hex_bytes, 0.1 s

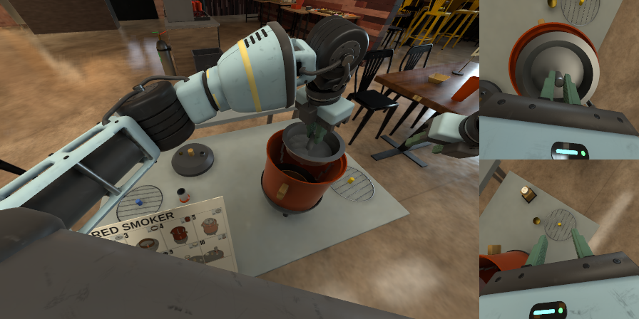R 477 287 297, 25 82 52, 90 0 -45, 47. L 198 277 323, 24 97 11, 45 -1 -90, 17. Base. Head 12 49. Camera 628, 0 75 66, 100 0 0

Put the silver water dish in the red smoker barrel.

8008008008008008009187C77E2879800800800FF5800800800800800
